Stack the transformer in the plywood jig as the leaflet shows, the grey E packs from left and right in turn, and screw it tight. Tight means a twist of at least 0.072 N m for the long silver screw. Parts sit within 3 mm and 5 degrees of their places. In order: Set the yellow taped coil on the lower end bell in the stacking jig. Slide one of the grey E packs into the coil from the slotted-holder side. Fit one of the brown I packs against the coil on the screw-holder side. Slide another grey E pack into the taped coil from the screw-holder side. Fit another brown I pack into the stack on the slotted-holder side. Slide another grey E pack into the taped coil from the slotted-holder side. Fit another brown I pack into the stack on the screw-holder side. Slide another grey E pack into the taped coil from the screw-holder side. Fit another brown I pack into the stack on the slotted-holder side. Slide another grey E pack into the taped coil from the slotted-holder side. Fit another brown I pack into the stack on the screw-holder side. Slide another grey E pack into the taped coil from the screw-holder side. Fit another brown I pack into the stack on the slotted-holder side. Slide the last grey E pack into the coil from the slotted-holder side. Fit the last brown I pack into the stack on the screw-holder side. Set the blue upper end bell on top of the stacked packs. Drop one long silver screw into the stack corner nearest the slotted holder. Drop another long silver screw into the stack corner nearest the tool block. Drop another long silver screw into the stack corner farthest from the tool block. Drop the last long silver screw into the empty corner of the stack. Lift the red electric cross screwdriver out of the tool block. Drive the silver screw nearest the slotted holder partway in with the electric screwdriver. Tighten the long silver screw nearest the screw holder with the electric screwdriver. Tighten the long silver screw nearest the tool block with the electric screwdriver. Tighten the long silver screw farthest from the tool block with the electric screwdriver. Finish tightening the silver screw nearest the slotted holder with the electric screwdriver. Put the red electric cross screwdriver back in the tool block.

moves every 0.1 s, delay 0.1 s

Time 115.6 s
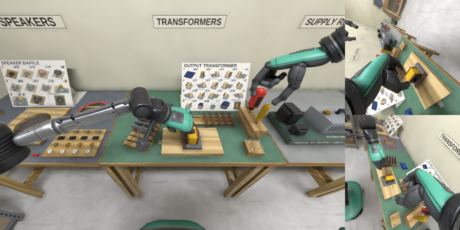C544 R566553326488599488429500571025t515519624i515575625m506543574r490540566l479539560e622555258 L511594328507590542401501516025t515481624i515425625m507457574r490460566l478461559e405558288 E500542

B520500500
R500501505499500500500 B527500499
B529499499
L500501502499500500500 B526499500
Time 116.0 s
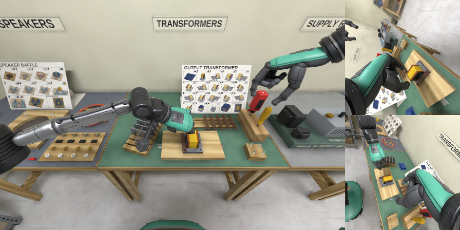C544 R566552326488599488429500571025t515519624i515575625m506543574r490540566l479539560e622555260 L511594328507590542401501516025t515481624i515425625m507457574r490460566l478461559e405558289 E500542

B518500500
L500497495
hold
hold
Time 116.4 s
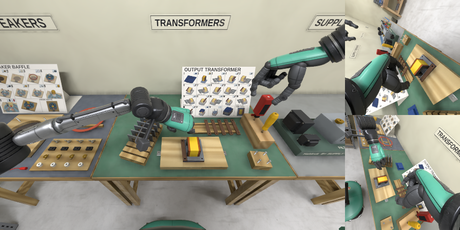C544 R566553326488598487429500571025t515519624i515575625m506543574r490540566l479539560e621555256 L511594328507591541401501516025t515481624i515425625m507457574r490460566l478461559e405558286 E500542

hold
hold
hold
hold
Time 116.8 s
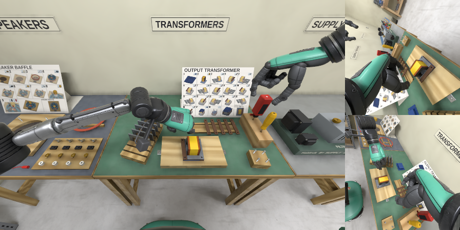C544 R566552326488598488429500571025t515519624i515575625m506543574r490540566l479539560e621555258 L511594328507591542401501516025t515481624i515425625m507457574r490460566l478461559e405558287 E500542

L500499499
hold
hold
L495498501502500500500
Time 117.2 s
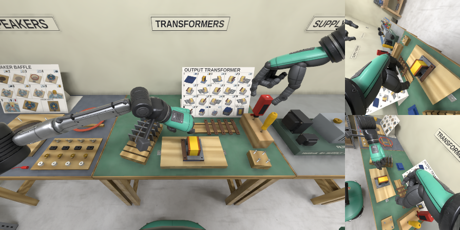C544 R566552326488598488429500571025t515519624i515575625m506543574r490540566l479539560e622555258 L511594328507591542401501516025t515481624i515425625m507457574r490460566l478461559e405558288 E500542

L488497501504501499500
L477497501507502498500
L467500501510503497500
L459507500513505496500
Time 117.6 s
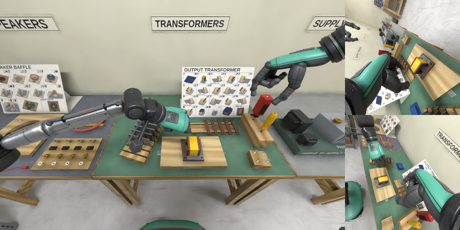C544 R566552326488598488429500571025t515519624i515575625m506543574r490540566l479539560e621555258 L504593329510587548402501518025t515481624i515425625m507457574r490460566l478461559e396557280 E500542

L454515500514507496500
L454524501514508495500
L457530501514507495500
L463532502513505496500
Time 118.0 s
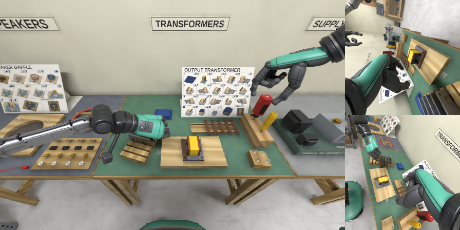C544 R566552326488598488429500571025t515519624i515575625m506543574r490540566l479539560e622555258 L486600330522574563404504528025t515481624i515425625m507457574r490460566l478461559e382553261 E500542

L469530502511504497500
L472529503511503498500
L473529504512502498500
L474530504512501498500
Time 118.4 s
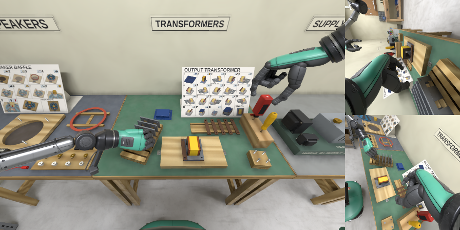C544 R566552326488598488429500571025t515519624i515575625m506543574r490540566l479539560e621555258 L472613331528561574406504533025t515481624i515425625m507457574r490460566l478461559e378554251 E500542

L475529505512500498500
L477528506512498498500e509536470
L481523505511498498500
L486516502508498499500
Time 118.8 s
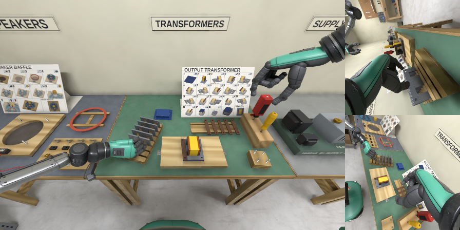C544 R566552326488598488429500571025t515519624i515575625m506543574r490540566l479539560e622555258 L462624334529547583405502532025t515481624i515425625m507457574r490460566l478461559e382567240 E500542

L493507502
L498503501
hold
hold
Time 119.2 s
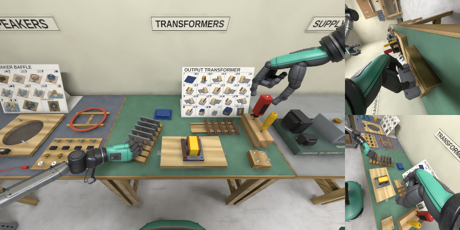C544 R566552326488598488429500571025t515519624i515575625m506543574r490540566l479539560e621555258 L459627335528542586405501531025t515481624i515425625m507457574r490460566l478461559e383569238 E500542

hold
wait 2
L501501501e503505497
L501502503
L502504506
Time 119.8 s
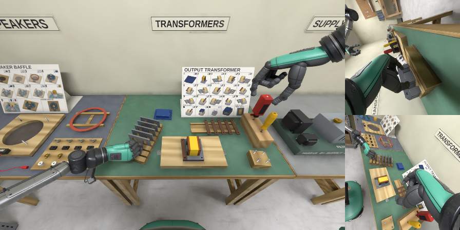C544 R566552326488598488429500571025t515519624i515575625m506543574r490540566l479539560e622555258 L460628335528542586405501531025t515481624i515425625m507457574r490460566l478461559e384571237 E500542

L503506509
L504506511501499500500e509514503
L504505511e510514503
L504503508e508510503
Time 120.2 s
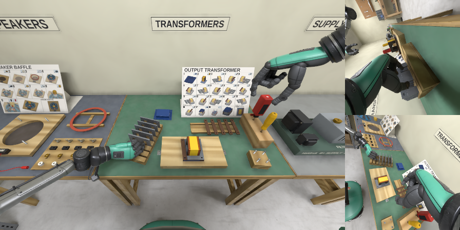C544 R566552326488598488429500571025t515519624i515575625m506543574r490540566l479539560e622555258 L461630339528542587405501530025t515481624i515425625m507457574r490460566l478461559e387576239 E500542

L502501507e506506503
L501501504e504506501
L500500502e503504500
L501500501
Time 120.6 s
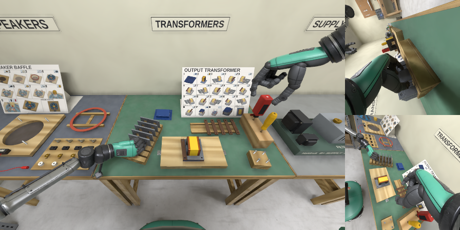C544 R566552326488598488429500571025t515519624i515575625m506543574r490540566l479539560e621555258 L462631342528542587405500530025t515481624i515425625m507457574r490460566l478461559e389578240 E500542

hold
hold
Li500499500
Lt500496500i500503500
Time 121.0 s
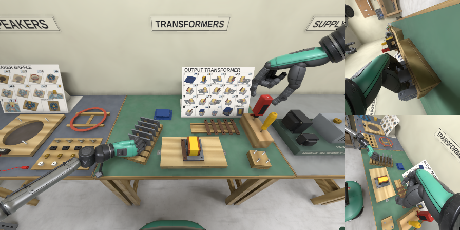C544 R566552326488598488429500571025t515519624i515575625m506543574r490540566l479539560e622555258 L462631342528542587405500530025t515481624i515425625m507457574r490460566l478461559e390579240 E500542

Lt500494500i500505500
Li500505500
Lt500501500i500505500
Lt501493498i501508498m500500499
Lt501483496i502516496m500500497r500500497l501499498
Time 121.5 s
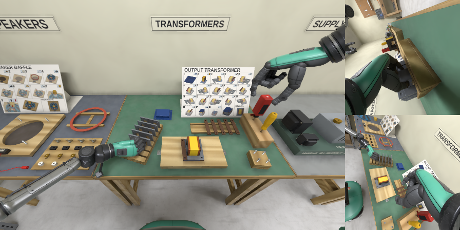C544 R566552326488598488429500571025t515519624i515575625m506543574r490540566l479539560e621555258 L462631342528542587405500530021t515479624i515430626m507457574r490460566l478461559e389579240 E500542

L499500500t502475493i503522493
Lm500500497r500500497l501499497
Lm500500497r500500497
Lm500500497l500500498
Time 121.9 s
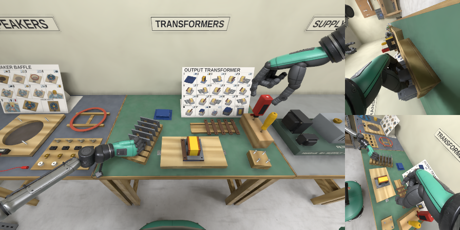C544 R566552326488598488429500571025t515519624i515575625m506543574r490540566l479539560e622555258 L462631342527542587405500530019t515477624i515430625m507457570r491460562l479460556e390579240 E500542

Lt502477494m500500497r500500497l500500498
hold
L500497500t502479495i503520495m500500497r500500497l500500498
L500494500t502481495i503518495m500500497l500499498e500500498
L500489500r499499498l500499498e499500497
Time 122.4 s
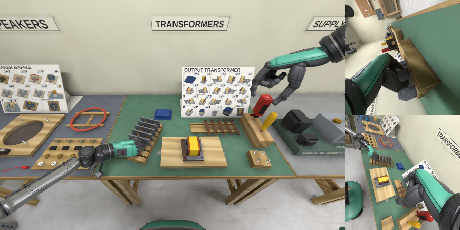C544 R566552326488598488429500571025t515519624i515575625m506543574r490540566l479539560e622555258 L462630342527542587405500530019t516477624i515430625m507457566r491460558l479460553e389579240 E500542

L501484499t500483496i502517496m500499498l500499498e496495499
L503477499499500499500
L506471499498500498500m500499499r500498499
L514467498495499496500t500484496i502516496m500499499
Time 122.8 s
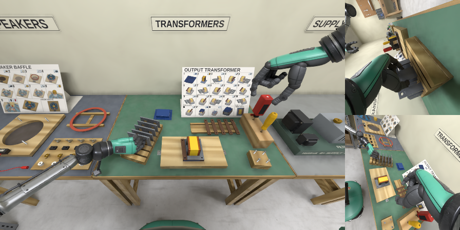C544 R566552326488598488429500571025t515519624i515575625m506543574r490540566l479539560e622555258 L463623342528543586405502530019t516477624i515430625m507456563r490459557l478459551e386574240 E500542

L522465497491498495500
L528466496487497493500t499485497i502515496r500499499
L530469495485496491500e493477525
L527474495484494491500e495479523
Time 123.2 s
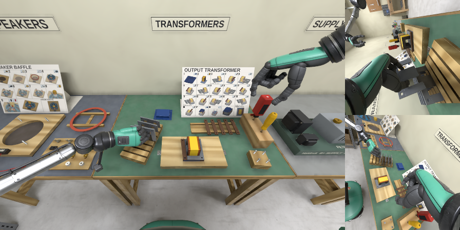C544 R566552326488598488429500571025t515519624i515575625m506543574r490540566l479539560e622555258 L473609340529553580404514526020t516478624i516430625m507455563r490457556l478458551e382565249 E500542

L522477495483493492500
L518480496483492492500t500483496i501515496
L514484497483492493500
L512488498483491493500
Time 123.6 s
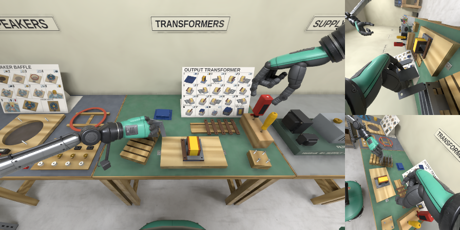C544 R566552326488598488429500571025t515519624i515575625m506543574r490540566l479539560e621555258 L482601338528568568405529511020t515478624i515430625m507455563r490457556l478458551e382560256 E500542

L510489499483490493500
L508491499483490493500
L507493499484490494500
L506495500484489494500
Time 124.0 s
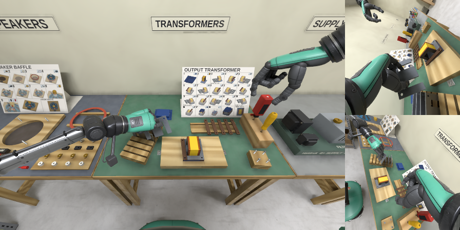C544 R566552326488598488429500571025t515519624i515575625m506543574r490540566l479539560e621555258 L485598337527580553408538489020t515478624i515431625m507455563r490457556l478458551e385564258 E500542

L505497500484489494500
L504498500485488495500
L504499501485488495500
L505501501485488495500
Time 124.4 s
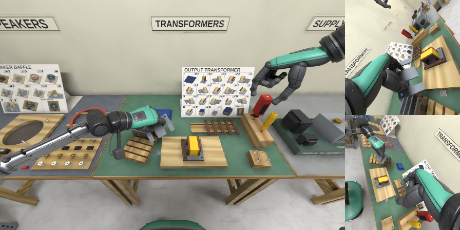C544 R566552326488598488429500571025t515519624i515575625m506543574r490540566l479539560e622555258 L488597337525589538415539465020t515478624i515431625m507455563r490457556l478458551e388568260 E500542

L504502501486487495500
L504504500486487495500
L505505501486487495500t501484497i502514497
L505506501487487495500
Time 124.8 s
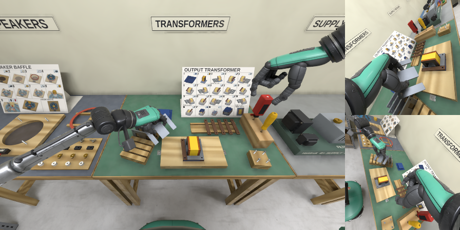C544 R566552326488598488429500571025t515519624i515575625m506543574r490540566l479539560e621555258 L489599337527594522426535442020t514478624i515430625m507455563r490457556l478458551e392573261 E500542

L506507500487486495500
L506509500487486496500t501485497i502513497
L507511500487485496500t501487497i502512497
L508512500488485496500t501488497i502511497
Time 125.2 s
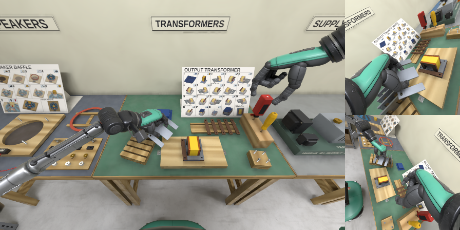C544 R566552326488598488429500571025t515519624i515575625m506543574r490540566l479539560e622555258 L492603336530595509443525422020t514478625i515430625m507455563r490457556l478458551e398579262 E500542

L509514500489485496500t501489498i502510498
L510516499490484496500
L511517498490484496500t502484496i502514496
L512520497490483496500t502483496i501515496
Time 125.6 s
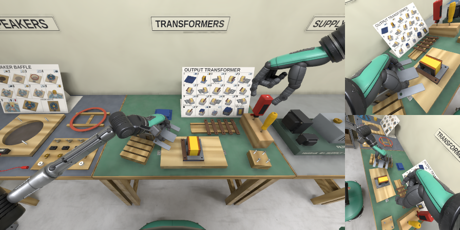C544 R566552326488598488429500571025t515519624i515575625m506543574r490540566l479539560e622555258 L496610336535594501464514408021t514478624i516430626m507455563r490457556l478458551e405586261 E500542

L514522497491483496500t502482496i501516496
L515525497493484496500t502481496i502517496
L515525497494485497500
L511523497496488498500t502483496
